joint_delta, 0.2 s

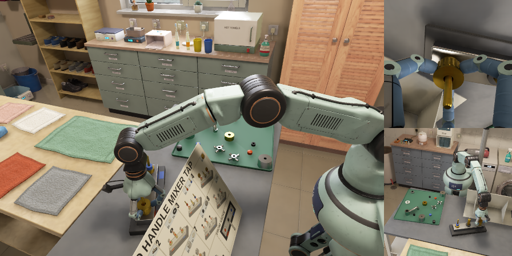R joints -24 60 50 0 65 108, 614 284 70, -1 4 -100, 9 -100 -4, 37, tips 0 -25 132, 23 14 132, -23 15 132. Torso joints 312. Base. Camera 262 685 738, 32 -75 -59, -93 -36 -5

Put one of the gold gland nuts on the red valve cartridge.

R501495514500484773485t500516491i483490490m518487489
